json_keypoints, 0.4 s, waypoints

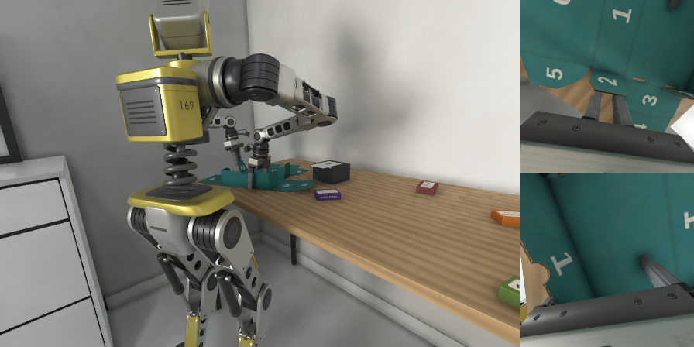R 391 -8 16, 1 17 -99, 100 -8 0, 109. L 538 181 66, -1 -19 -98, -100 -1 1, 20. Base. Camera -520 -507 326, 85 46 -25, 46 -89 -6
{"right": {"points": [389.5, -28.1, 134.5, 326.2, -2.6, 16.5, 455.2, -12.7, 16.0]}, "left": {"points": [538.6, 203.5, 183.8, 517.6, 180.8, 66.1, 557.8, 181.1, 65.8]}, "base": [0.0, 0.0, 0.000]}

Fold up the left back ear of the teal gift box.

{"right": {"points": [392.9, -29.7, 124.2, 324.5, -4.1, 8.9, 454.0, -13.8, 3.2]}, "left": {"points": [539.5, 153.1, 171.3, 519.7, 118.7, 56.3, 559.8, 119.0, 56.3]}}
